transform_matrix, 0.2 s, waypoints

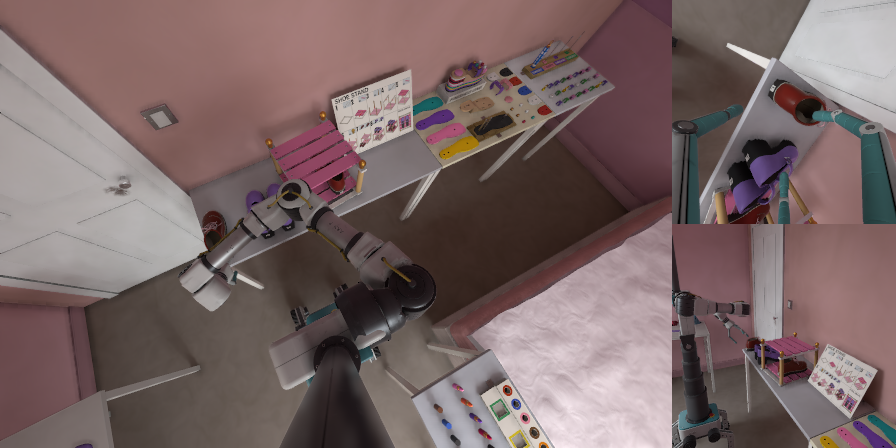R 446 246 163, 62 -2 -78, 78 1 62, 126, tips 0 -76 199, 49 28 199, -66 38 199. Base. Camera 34 -26 1167, 32 -16 -93, -44 -90 0
matrix: -0.001 0.784 0.621 0.446 1.000 0.014 -0.016 0.246 -0.021 0.621 -0.784 0.163; gripper: 0.126; thumb: 0.000 -0.076 0.199; index: 0.049 0.028 0.199; middle: -0.066 0.038 0.199
base: 0.000 0.000 0.000

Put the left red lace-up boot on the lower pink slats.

matrix: -0.005 0.788 0.616 0.459 1.000 0.006 0.000 0.286 -0.004 0.616 -0.788 0.156; middle: -0.066 0.039 0.199
